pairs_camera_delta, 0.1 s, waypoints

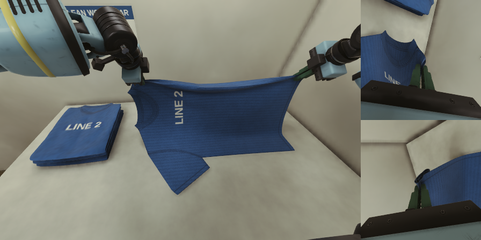R 461 -170 503, -4 17 98, 4 98 -17, 4. L -146 -148 481, -4 18 98, -4 -98 17, 6. Base. Head -6 43. Camera 486, 0 -73 -68

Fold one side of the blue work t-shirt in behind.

R: position x=+1 y=+1 z=+0 rotation rx=-0.3 ry=+0.0 rz=-0.2 grip=-4 | L: position x=+0 y=+0 z=+0 rotation rx=-0.3 ry=+0.2 rz=-0.1 grip=+2 | base forward=+0 left=+0 turn_left=+0.0 | head pan=+0.2 tilt=+0.0
